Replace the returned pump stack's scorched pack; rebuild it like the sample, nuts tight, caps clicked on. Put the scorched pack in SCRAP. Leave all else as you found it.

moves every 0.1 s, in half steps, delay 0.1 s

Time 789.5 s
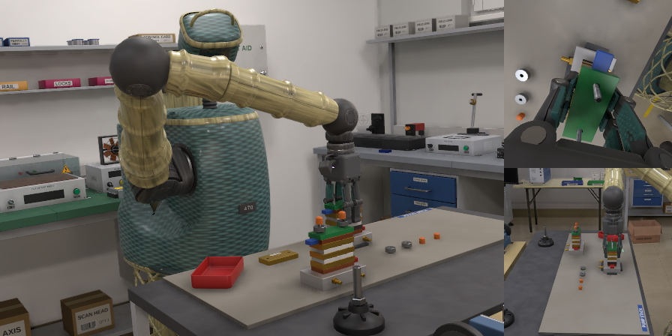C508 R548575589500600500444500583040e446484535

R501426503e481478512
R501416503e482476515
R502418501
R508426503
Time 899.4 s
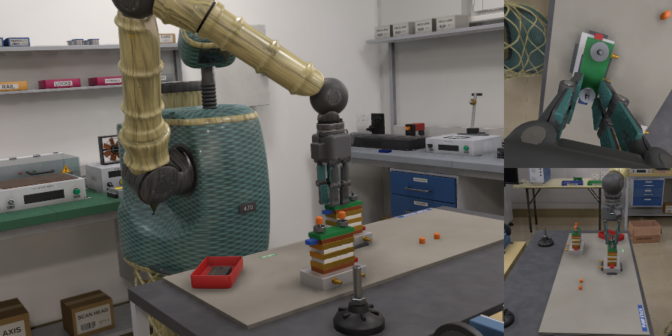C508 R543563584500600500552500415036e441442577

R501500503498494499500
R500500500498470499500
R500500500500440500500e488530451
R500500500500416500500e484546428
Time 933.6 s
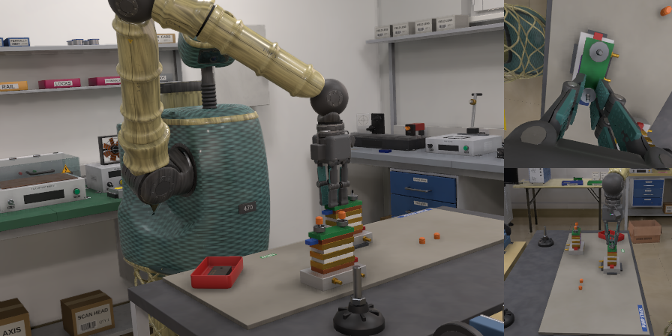C508 R542564585500600500549500413019e440444573

hold
hold
hold
hold
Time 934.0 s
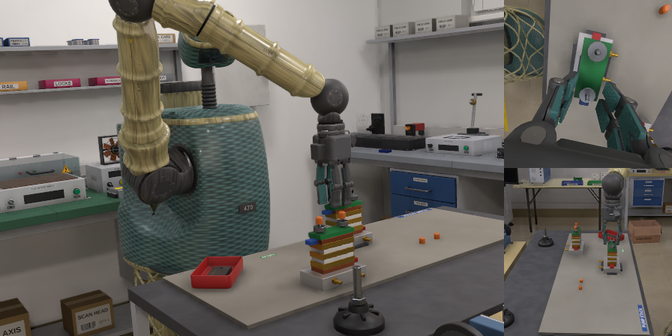C508 R543564584500600500547500412041e441444573

hold
hold
hold
R500482500e487502495
R502464501500496500500
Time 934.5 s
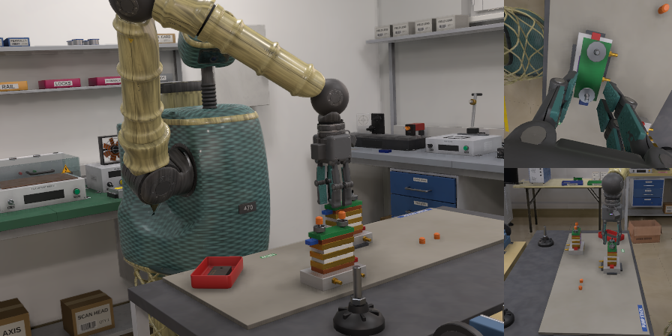C508 R543563584499600500547500412042e441444573

R510454502500476500500
R525456503500454500500e496518471
R548470503500428500500e523538451
R566486505500408500500e550550440
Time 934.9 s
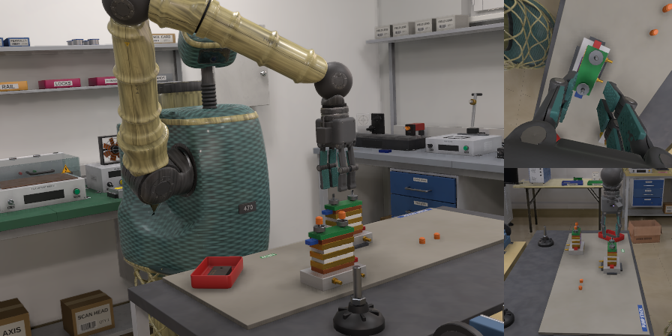C508 R547553585500600500567500426042e438446570

R576500507500400500500e565558439
R578508508500398500500e570562443
R576514507501398498500e572566450
R576516507501398498500e572566456
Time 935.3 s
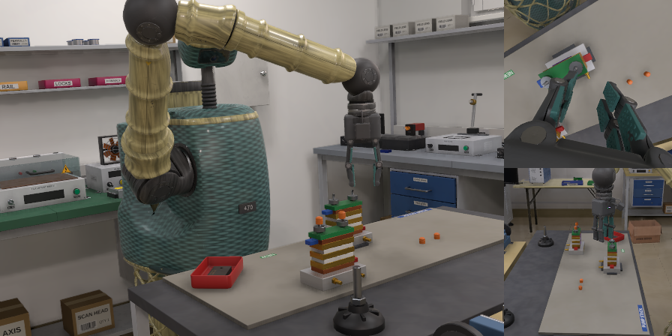C508 R563553586499600500600501493042e451458557

R574520506501398498500e572568461
R573524506501398498500e573570465
R571528505499398497500e571570471
R570532507499398497500e570570477
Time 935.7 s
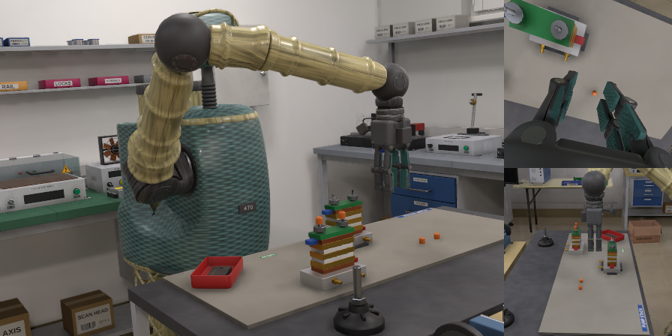C508 R579558587500600500576500565042e467473549

R567536508498398499500e568570483
R564540507500398500500e565570486
R560548505501398498500e558570487
R554554505499400497500e554572488
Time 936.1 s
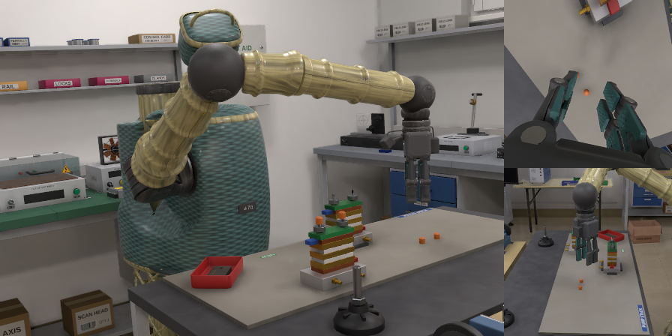C508 R594566588499600500508500600042e482488545

R543558505499408497500e545568489
R533560504501422498500e535558492
R519552501501452498500e522542493
R508540501498482499500e512526496
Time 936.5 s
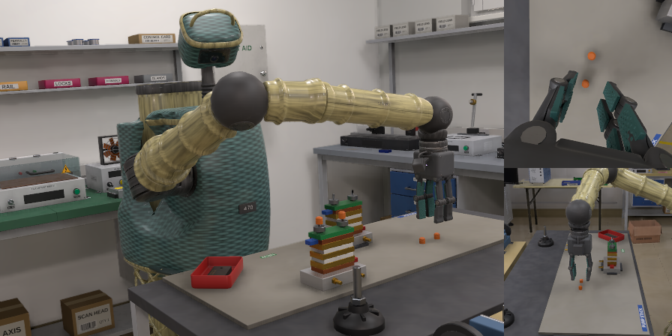C508 R603579589500600501448499585042e493503542

R501520503498496499500e505512498
R501506503e500500500
R500500500
hold
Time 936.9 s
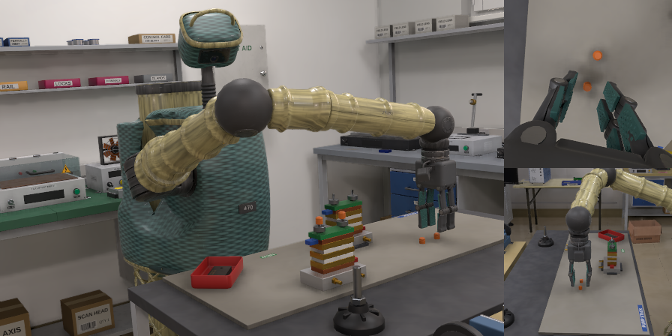C508 R604583589500600500444500583042e495507542

R500502500500500500494
R500514500
R503526499
R503528499
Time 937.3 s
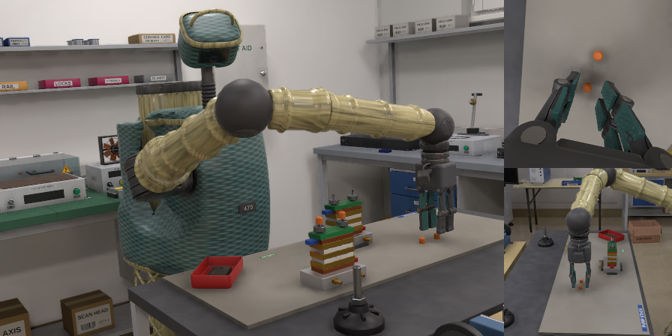C508 R604585589500600500444500583036e495507542

R501524498
R498512499e500510496
Re498508495
hold
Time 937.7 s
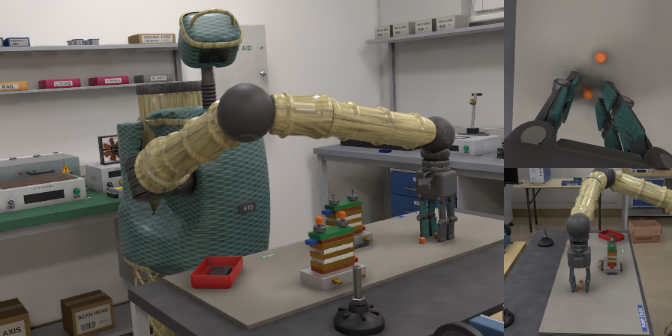C508 R604589589500600500444500583036e496509542

hold
R502500501500500500464
hold
R499500502
hold
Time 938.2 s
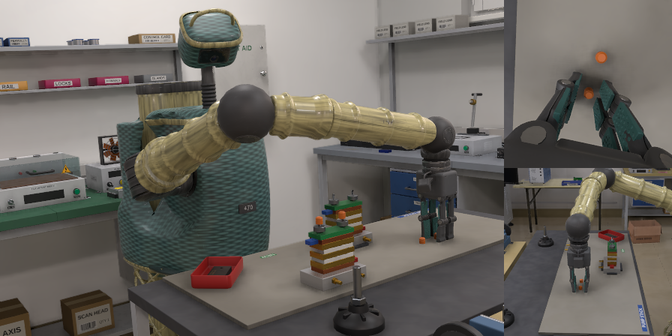C508 R604589588500600500444500583020e496510541

hold
hold
hold
hold
R500480500
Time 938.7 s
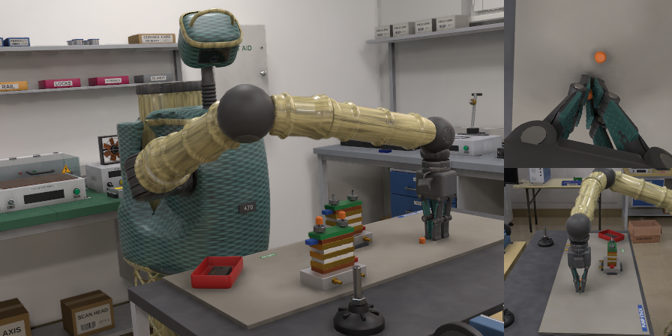C508 R604589589500600500444500583007e496509541

R496458500
R482432502e477468500
R467414503e463462495
R449410505e448454491
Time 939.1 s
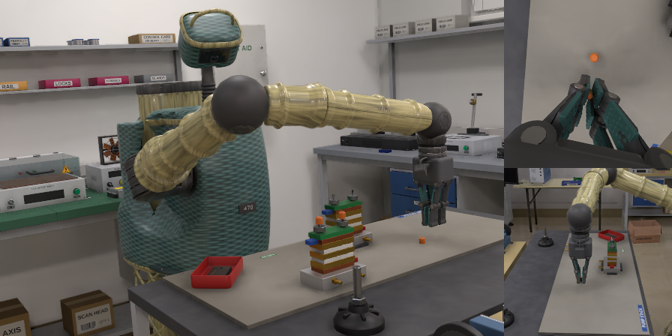C508 R601578589500600500444500583007e493505542

R431416507e436450489
R421424507e428456486
R414434507e423462482
R407444508501502503500e419466483
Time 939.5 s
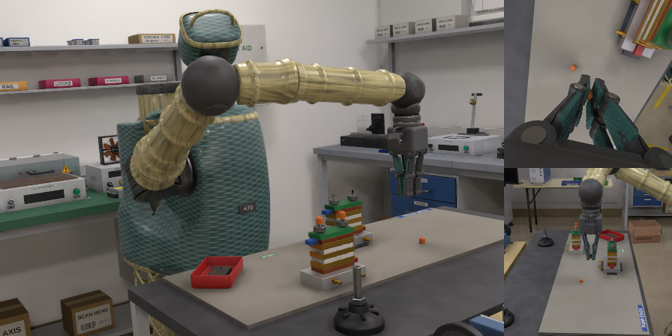C508 R586560590501600499444501583007e479495539

R403450509e416470484
R403464509e417482482
R409478509e423490482
R433500507
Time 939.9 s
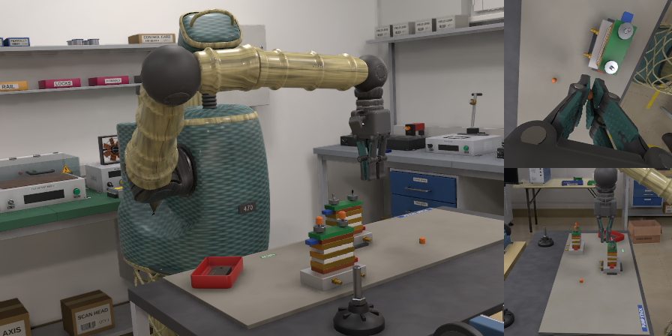C508 R565551592501600500445501583007e461488535

R460514504
R485514501
R496506500
hold
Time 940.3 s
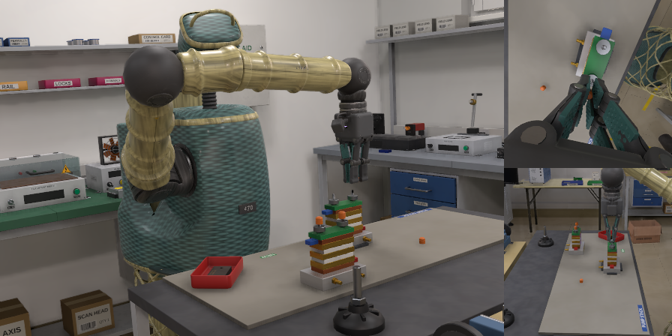C508 R557553592500600500445500583007e453488533

hold
R491510501
R485522501
R487522500
R496518500
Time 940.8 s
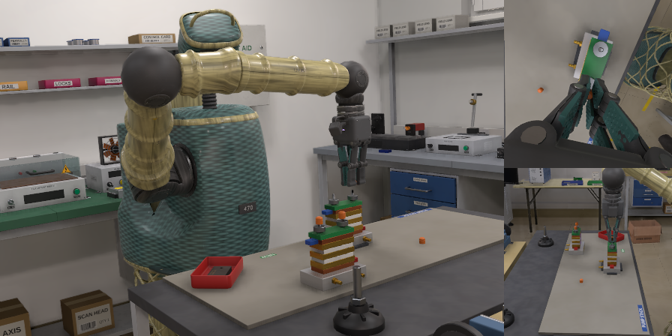C508 R555555593500600500445500583007e452489533

R499518502
R502516501e503512492
R499512502
hold
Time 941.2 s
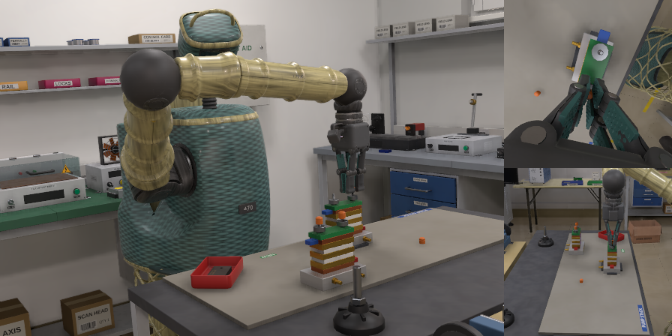C508 R555559592500600500445500583007e452491532

hold
R499510502
R499518502
R499526502
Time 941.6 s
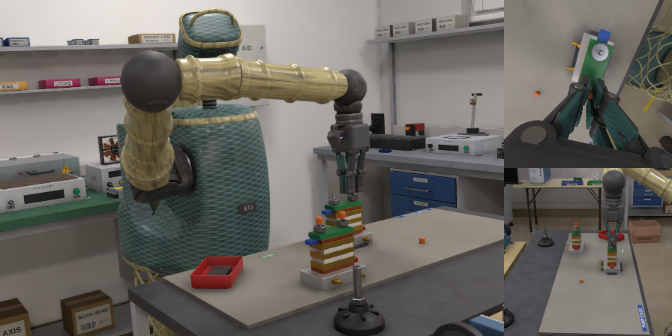C508 R555559592500600500445500583007e452491532

R500534500
R499538502
R499544502
R499546502
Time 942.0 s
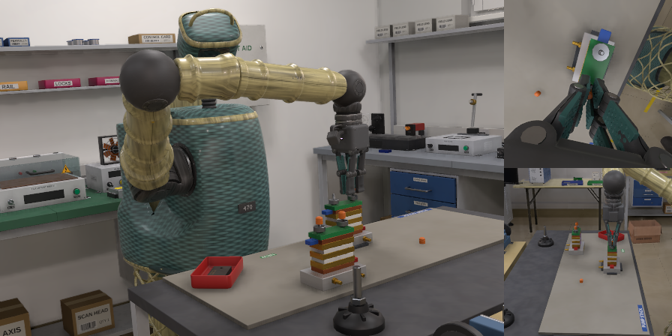C508 R555559592501600499445501583006e452490532

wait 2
R499536502
R499524502e507514494
R499514502e504510495
R499502502e501504498
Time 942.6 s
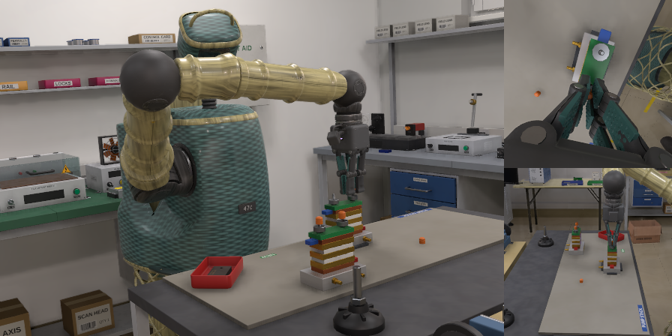C508 R555559592501600499445501583006e452491532

R499498502
R499496502
hold
hold
R499496502500500500529
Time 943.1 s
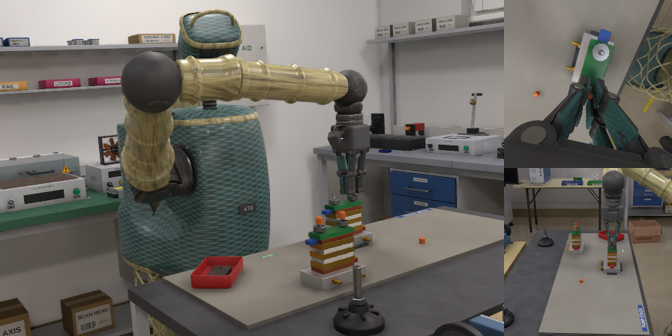C508 R555559592500600500445500583006e452491532

hold
hold
hold
hold
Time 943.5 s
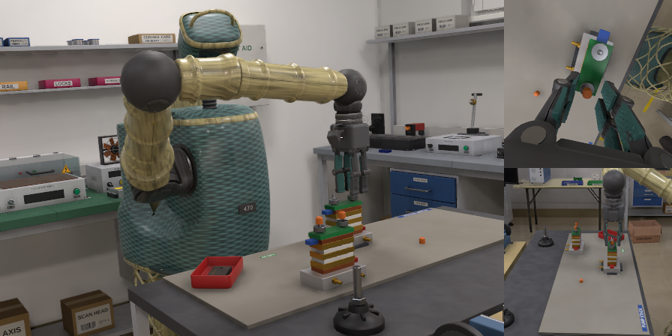C508 R555559593500600500445500583036e452491532

hold
R500484500
R504468500
R525464495
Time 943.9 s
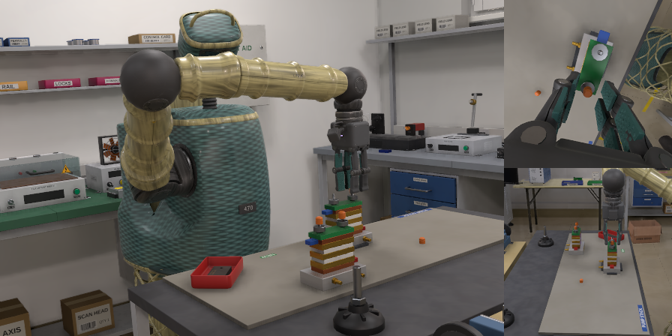C508 R555556592500600500445500583036e452490532

R552474487e535498509
R579496478e557512506
R593516475e571518509
R593536473e573524510
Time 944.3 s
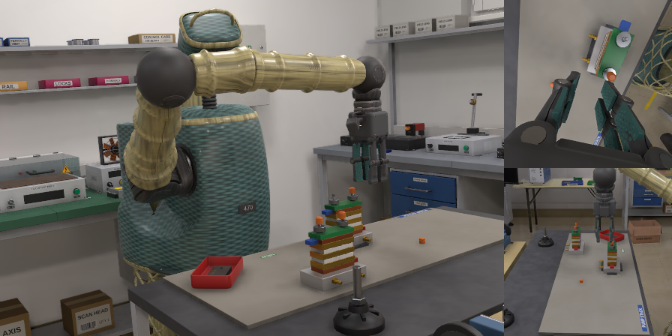C508 R568553589500600500445500583036e459489534

R588550475e569530509
R579564478e564536507
R567578480e556542504
R551586485499498497500e546546498
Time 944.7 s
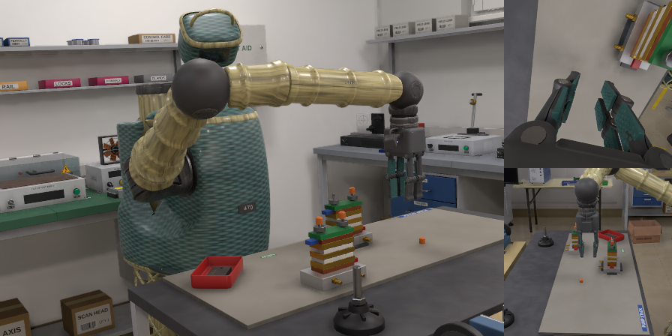C508 R586564584499600500445499583036e475496536

R533588491e534544495
R517572495e519534494
R507550498e510524495
R502524501
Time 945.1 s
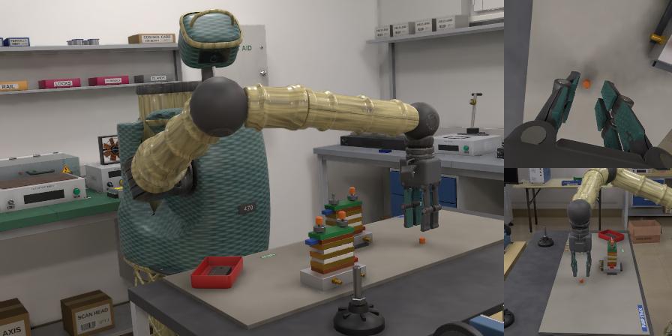C508 R592581582499600500444500583036e483505536

hold
hold
hold
R501514498
